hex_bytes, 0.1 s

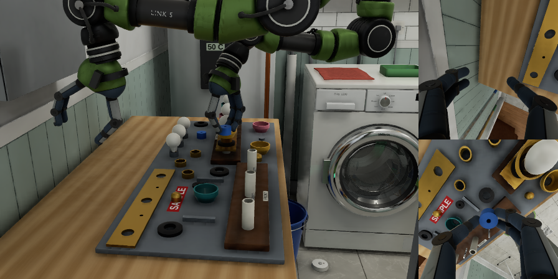R 36 322 1029, 0 100 0, 74 0 67, 23, tips 0 -21 145, 12 19 147, -12 19 146. L -256 245 787, -47 88 6, 87 48 -11, 66, tips 0 42 146, 12 -41 147, -12 -41 147. Base. Camera 470, 0 33 94, 100 1 0

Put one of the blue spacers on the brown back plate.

6D37E382C8057F97C4EF280080080080080080080080080080080080080080080077B800800800800800800800800800800800800
